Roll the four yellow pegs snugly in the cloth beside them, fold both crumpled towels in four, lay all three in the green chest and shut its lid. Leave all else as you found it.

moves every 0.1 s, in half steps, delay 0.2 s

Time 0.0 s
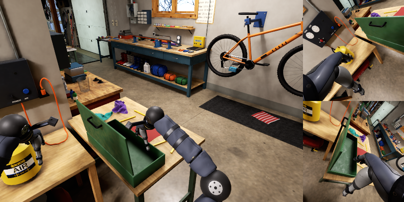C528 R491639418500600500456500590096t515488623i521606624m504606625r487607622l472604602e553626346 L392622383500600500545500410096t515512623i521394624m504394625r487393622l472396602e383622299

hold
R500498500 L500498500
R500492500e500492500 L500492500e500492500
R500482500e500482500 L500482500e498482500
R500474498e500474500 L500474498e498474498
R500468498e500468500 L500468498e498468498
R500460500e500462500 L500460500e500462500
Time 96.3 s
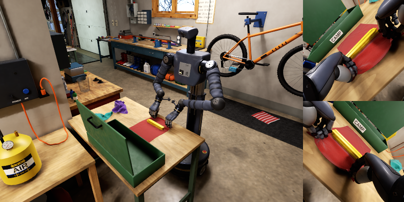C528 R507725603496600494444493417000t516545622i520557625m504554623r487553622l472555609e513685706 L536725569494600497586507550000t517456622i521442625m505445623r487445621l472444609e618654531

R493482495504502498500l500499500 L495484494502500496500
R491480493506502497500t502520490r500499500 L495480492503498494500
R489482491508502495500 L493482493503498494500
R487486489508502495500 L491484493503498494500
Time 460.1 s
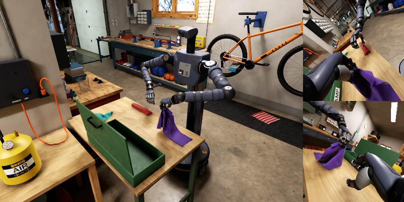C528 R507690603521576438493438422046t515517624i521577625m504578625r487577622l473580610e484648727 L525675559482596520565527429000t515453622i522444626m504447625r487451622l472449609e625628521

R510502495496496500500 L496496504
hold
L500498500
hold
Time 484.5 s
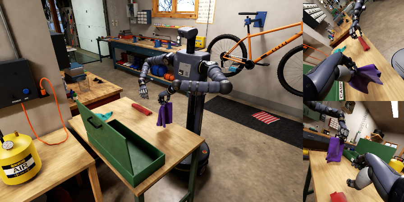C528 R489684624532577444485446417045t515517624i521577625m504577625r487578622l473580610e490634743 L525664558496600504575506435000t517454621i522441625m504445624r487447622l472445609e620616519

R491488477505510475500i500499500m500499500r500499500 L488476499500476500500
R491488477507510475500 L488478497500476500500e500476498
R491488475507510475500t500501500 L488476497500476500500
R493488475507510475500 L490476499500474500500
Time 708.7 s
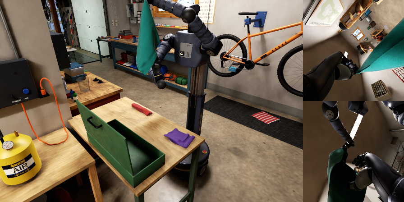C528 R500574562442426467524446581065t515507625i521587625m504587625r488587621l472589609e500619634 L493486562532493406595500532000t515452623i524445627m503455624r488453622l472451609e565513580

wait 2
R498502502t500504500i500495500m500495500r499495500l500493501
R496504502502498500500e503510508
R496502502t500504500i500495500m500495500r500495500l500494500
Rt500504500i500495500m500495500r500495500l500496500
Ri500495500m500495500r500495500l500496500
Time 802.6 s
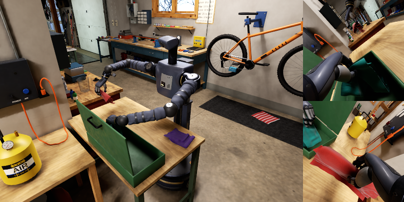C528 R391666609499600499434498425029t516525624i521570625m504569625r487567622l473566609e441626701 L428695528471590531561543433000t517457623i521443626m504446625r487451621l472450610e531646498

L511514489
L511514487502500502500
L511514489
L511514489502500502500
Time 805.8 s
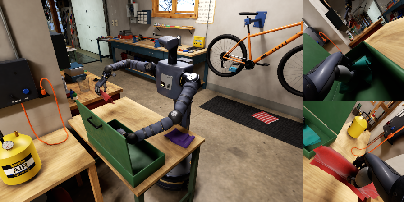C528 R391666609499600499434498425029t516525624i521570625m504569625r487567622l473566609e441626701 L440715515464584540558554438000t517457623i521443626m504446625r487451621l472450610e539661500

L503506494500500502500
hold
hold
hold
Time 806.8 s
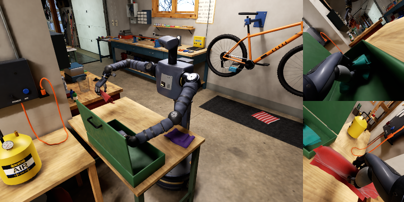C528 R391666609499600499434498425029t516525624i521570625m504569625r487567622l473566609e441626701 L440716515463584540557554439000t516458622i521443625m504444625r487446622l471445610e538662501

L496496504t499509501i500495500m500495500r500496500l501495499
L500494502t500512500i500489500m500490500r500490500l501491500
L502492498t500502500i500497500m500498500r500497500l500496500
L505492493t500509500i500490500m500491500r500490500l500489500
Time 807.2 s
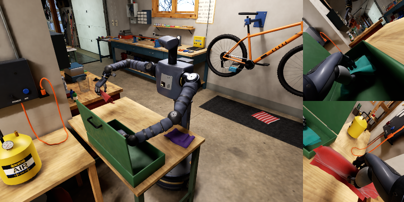C528 R391666609499600499434498425029t516525624i521570625m504569625r487567622l473566609e441626701 L439716516463584540557554439022t515472624i521435625m504434625r487435622l472434609e538662501

L509492491t500502500i500498500m500497500r500497500l500495500
L513490489t500510500i500490500m500490500r500489500l500490500
L515486486t500503500i500498500m500497500r500497500l500497500
L514478484t500510500i500491500m500491500r500491500l500493500
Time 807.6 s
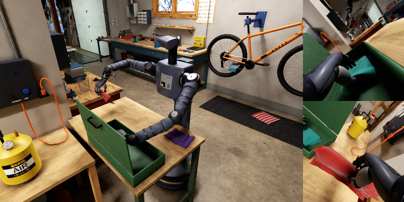C528 R391666609499600499434498425029t516525624i521570625m504569625r487567622l473566609e441626701 L441713514463584540558554439038t515479624i521426625m504426625r487426622l473424610e540661499

L516474482l500494500
L514468484
L514464484
L513458487
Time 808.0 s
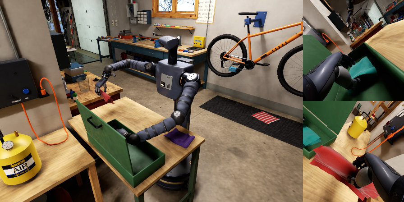C528 R391666609499600499434498425029t516525624i521570625m504569625r487567622l473566609e441626701 L444709511463584540558554439055t515488624i521418625m504418625r487418622l472416610e545658495

L511456489
L509454489
L509458493
L506472495
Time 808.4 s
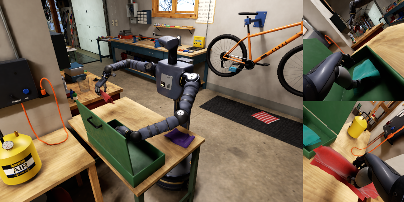C528 R391666609499600499434498425029t516525624i521570625m504569625r487567622l473566609e441626701 L446699508463584540558554439057t515489624i521418625m504417625r487417622l472415610e549653491

hold
hold
hold
hold
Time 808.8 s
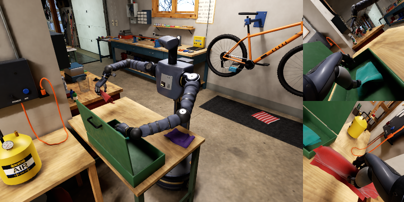C528 R391666609499600499434498425029t516525624i521570625m504569625r487567622l473566609e441626701 L447695507463584540558554439057t515489624i521418625m504417625r487417622l472415610e550652490

R503500494 L504496500
R505500487 L510492497i500499500r500499500
R510500477500502500500 L517486492500502500500
R514500466500504500500e481534474 L525480489m500499500l500499500
R517502458500504502500e478544468 L531476489498502500500
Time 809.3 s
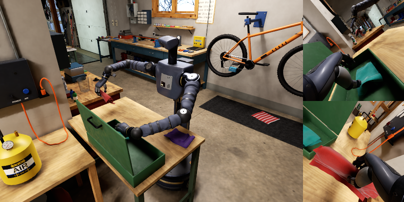C528 R393667606499600498433498426029t516525624i521570625m504569625r487567622l473566609e439628700 L449693506464584540557554438058t515490624i521417625m504417625r487416622l472415610e552651489

R519504456500504502500 L533474488498502500500t500501500
R519502456500504500500 L533474490498504498500
R519502456500504500500 L535476490i500499500r501499500
R519502454498504500500 L535480490
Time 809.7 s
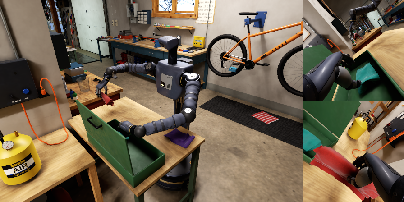C528 R396667597498600498431498428029t516525624i521570625m504569625r487567622l473566609e435637692 L456688504465585540556553437059t515490624i521417625m504416625r487416622l472414610e558647486

R519504454498504500500 L535482492500504500500m500499500l500499500
R521504455500504502500 L536486494
R521504455500504502500 L534490494498504498500
R521502455500504500500 L534496494
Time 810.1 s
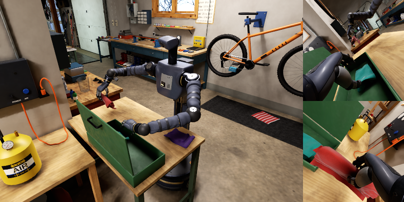C528 R400668588498600498429497430029t516525624i521570625m504569625r487567622l473566609e431644682 L463684502466585540555553435060t515490624i521416625m504416625r488416622l472413610e566645484

R521504457500504500500 L536498494500504500500t500501500r500499500
R521504457500506500500 L538500496500504500500
R523504457500506500500 L536500498500504500500
R521504457 L536500496500504500500
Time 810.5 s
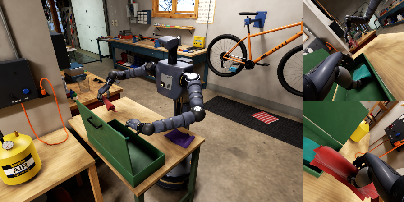C528 R405669578497600498426497433029t516525624i521570625m504569625r487567622l473566609e428649672 L471684501467586540554552433060t515491624i521416625m504416625r488415622l472413610e572644483

R521504457500504502500 L538500496500504500500i500499500m500499500
R521504455498506502500 L538500500500504498500
R523504457500506500500 L538500500500504498500
R523504457500504500500 L538500500500504500500
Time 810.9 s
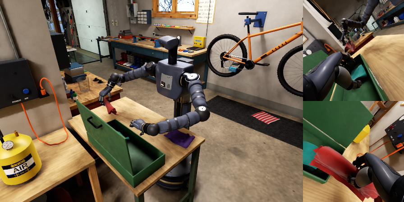C528 R410670567497600498423496436029t516525624i521570625m504569625r487567622l473566609e426653661 L480684501469586541552551431061t515491624i521415625m504415625r488415622l472413610e579643482

R523504457500504500500 L538500500500504500500
R523506457500504500500 L538502500500504500500
R523504457500504500500e499504452 L538502502500504500500
R523504457498506500500e499502454 L538500502500504500500
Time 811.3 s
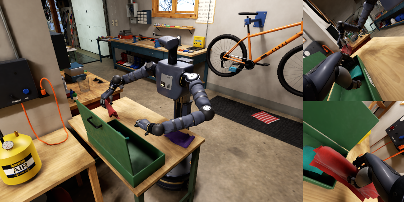C528 R415671559497600498422496438029t516525624i521570625m504569625r487567622l473566609e426656649 L487684501470586541550551430061t515491624i521415625m504415625r488415622l472413610e585642482

R524504459 L540500502500504500500t500501500i500499500r500499500l500499500
R525506457500504500500 L541502504
R523506457500506500500 L541502506500504498500
R523506457500506500500 L541502504500504498500l500499500
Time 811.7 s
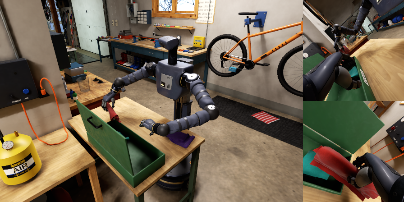C528 R420673549497600498419496441029t516525624i521570625m504569625r487566622l473566609e426657639 L497685501471586542548551429062t515492624i521414625m504415625r488414622l472411609e592641483

R524504459 L541502504500504500500m500499500l501500500
R526506459500504502500 L541502506500504500500
R526506459500506502500 L541504508500504500500
R526504459498506500500 L541504508500504500500
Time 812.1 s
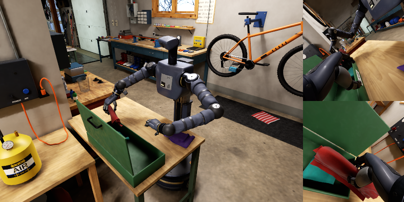C528 R425674541496600498417495444029t516525624i521570625m504569625r487566622l473566609e428658628 L505685502472586542546551427063t515492624i521414625m504414625r488414622l473412609e599640484

R524504459498504500500 L541504508500504500500t500501500l499499500
R524506459500504500500 L543504509500504498500
R526506459500506500500 L543504509500504498500
R528506459 L543506511500504500500
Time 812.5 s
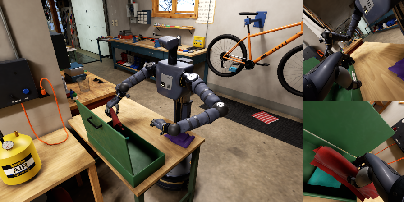C528 R430675531496600498415495447029t516525624i521570625m504569625r487566622l473566609e432659618 L514686504474586543545550426063t515492624i521414625m504414625r488414622l472411609e606638486

R526506459500504500500 L543506511500504500500i500499500r500499500
R524506463500504500500 L541506510500504500500
R521506468498504502500e514492466 L535504510
R515504476498504500500 L525502507502502500500
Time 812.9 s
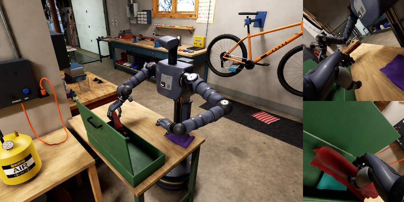C528 R436677522495600498413495450029t516525624i521570625m504569625r487566622l473566609e437659609 L524688506475587543542550424064t515493624i521414625m504414625r488413622l472411609e613636489

R510502485 L517502506
hold
hold
hold
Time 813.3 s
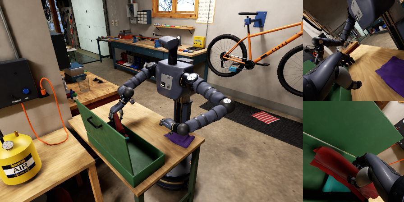C528 R438678519495600497413495452029t516525624i521570625m504569625r487566622l473566609e438658605 L527688507475586544542551425064t515493624i521414625m504414625r488413622l472411609e616635490

hold
hold
hold
hold
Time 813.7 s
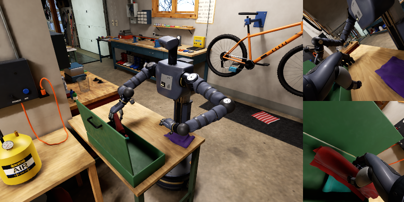C528 R438678519495600497413495452029t516525624i521570625m504569625r487566622l473566609e438658605 L527688507475586544542551425064t515493624i521414625m504414625r488413622l472411609e616635490

B500500501
B500500503
B500500506
B500500509
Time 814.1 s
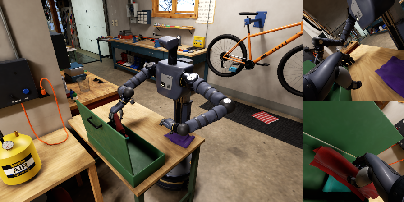C528 R438678518496600497413495451029t516525624i521570625m504569625r487566622l473566609e438658605 L528688507475586544542551425064t515493624i521414625m504414625r488413622l472411609e616635490

R502498500 B500500511
B500500513
B500500514
B500500516
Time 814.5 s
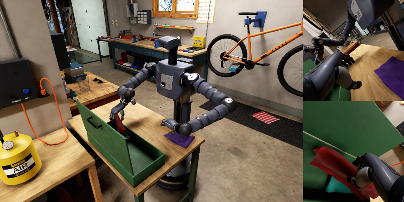C528 R442678514496600497415495448029t516525624i521570625m504569625r487566622l473566609e439658601 L531688506474586543545551426064t515493624i521414625m504414625r488413622l472411609e620635492

B500500516
B500500517
B500500517
B500500517
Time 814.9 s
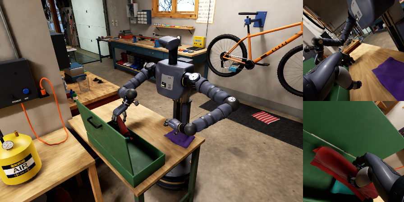C528 R447678509496600497417495444029t516525624i521570625m504569625r487566622l473566609e439658596 L537688505471586542548551429064t515493624i521414625m504414625r488413622l472411609e626635496

B500500515
B500500514
B500500513
B500500511
